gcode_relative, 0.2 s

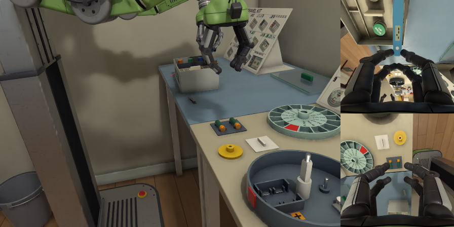R 434 -338 995, 0 0 -100, -100 7 0, 30, tips 19 -23 147, 18 23 147, -18 23 146, -18 -23 147. L 519 45 967, -3 -37 -93, 100 -8 0, 12, tips 18 13 146, 18 -14 146, -18 -6 146, -18 4 146. Base. Camera 229 -894 1147, 10 91 -41, 98 -15 -11

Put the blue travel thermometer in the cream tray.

T1 G91 G1 X0.0 Y0.0 Z0.0 A0.0 B0.0 C0.0 S30.7
T2 G91 G1 X0.6 Y0.6 Z-21.8 A0.5 B0.3 C0.0 S0.0
